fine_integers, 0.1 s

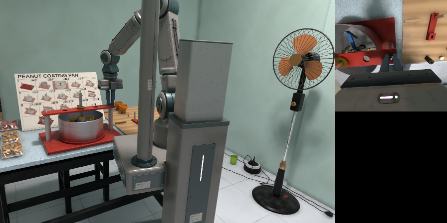R 389 199 163, 0 0 -100, 25 -97 0, 11. Base. Camera -785 360 489, 89 -36 -29, -35 -93 7
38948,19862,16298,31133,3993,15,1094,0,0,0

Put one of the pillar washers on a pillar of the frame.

38961,19857,16301,31134,3994,19,2494,-1,0,4
